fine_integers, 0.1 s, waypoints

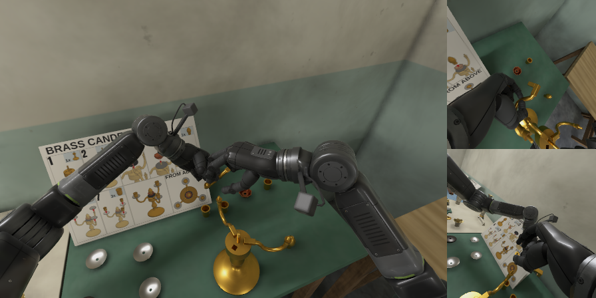R 404 71 274, 2 57 -82, 29 78 55, 24, tips 15 27 125, 24 66 125, 6 66 125, -10 40 66, -21 39 60. L 481 86 188, -46 -72 -52, -81 10 57, 0, tips 17 -36 106, 19 -54 107, 6 -45 62, -10 -43 56, -22 -42 51. Base. Head 9 38. Camera 98 13 634, 75 12 -65, 15 -99 -1
40408,7137,27441,-4470,-29011,-9085,2383,1527,2719,12462,2358,6586,12512,596,6617,12492,-960,4047,6622,-2144,3895,5962,48115,8569,18782,16282,-13678,1566,0,1748,-3610,10564,1914,-5444,10736,642,-4525,6248,-1039,-4258,5589,-2206,-4212,5082,0,0,0,1532,6651

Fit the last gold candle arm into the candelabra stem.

39805,11924,24693,-6495,-31072,-3113,2389,1512,2701,12497,2358,6605,12517,594,6634,12498,-963,3957,6573,-2187,3882,5973,40500,12742,17371,14223,-10530,1796,0,2018,-5116,9672,2212,-3950,9650,645,-4452,6331,-1014,-4242,5617,-2164,-4213,5065,-12,-63,-2,1543,6652
